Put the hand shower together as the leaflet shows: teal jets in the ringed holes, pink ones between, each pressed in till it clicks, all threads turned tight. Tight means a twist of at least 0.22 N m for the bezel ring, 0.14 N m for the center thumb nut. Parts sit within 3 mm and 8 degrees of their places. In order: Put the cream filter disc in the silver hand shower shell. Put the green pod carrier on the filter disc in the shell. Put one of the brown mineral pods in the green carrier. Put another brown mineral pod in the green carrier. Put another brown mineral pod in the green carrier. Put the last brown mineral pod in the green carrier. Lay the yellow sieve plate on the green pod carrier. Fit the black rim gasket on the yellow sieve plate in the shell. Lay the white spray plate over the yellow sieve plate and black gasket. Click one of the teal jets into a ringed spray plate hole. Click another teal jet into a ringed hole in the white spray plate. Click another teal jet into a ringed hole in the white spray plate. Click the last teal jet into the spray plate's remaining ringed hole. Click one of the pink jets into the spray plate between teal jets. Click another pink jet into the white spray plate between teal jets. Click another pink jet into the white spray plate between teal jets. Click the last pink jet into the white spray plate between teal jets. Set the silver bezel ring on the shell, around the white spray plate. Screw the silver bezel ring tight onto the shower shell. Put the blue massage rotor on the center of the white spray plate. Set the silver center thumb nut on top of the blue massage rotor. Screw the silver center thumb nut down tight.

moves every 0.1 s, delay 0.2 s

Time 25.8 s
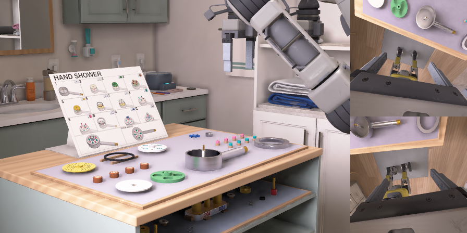C509 R596529656500600500557500582110e667487664 L541529608500600500556500583110e538486537

hold
R500497500 L500497500
R500490500e500491500 L500490500e500491500
R500482500e500482500 L500482500e500482500
R500477500e500477500 L500476500e500477500
R500476500e500477499 L500476500e501478500
R500478500e500479499 L500479500e500479500
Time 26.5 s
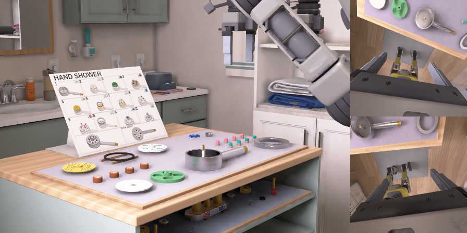C509 R596524656500600500557500582110e667483664 L541523608500600500556500583110e538482537

R500485500e500481502 L500485500e499481499
hold
hold
hold
hold
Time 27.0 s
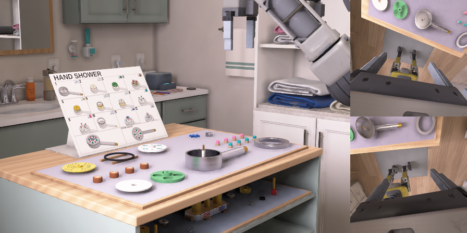C509 R596516656500600500557500583110e667473664 L541515608500600500556500583110e538472537

hold
R500499500 B501500502
B508500512
B518500526
L497501500 B523501534
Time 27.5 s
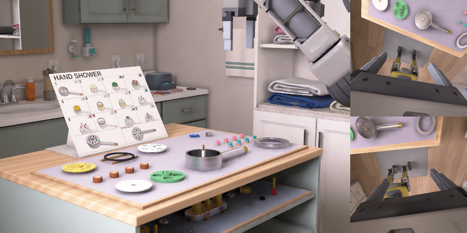C509 R596516656500600500556500583110e667473664 L540515607500600500556500583110e538472537

B519501528
B509500515
L504498499 B502500513
B500500521
B501500526
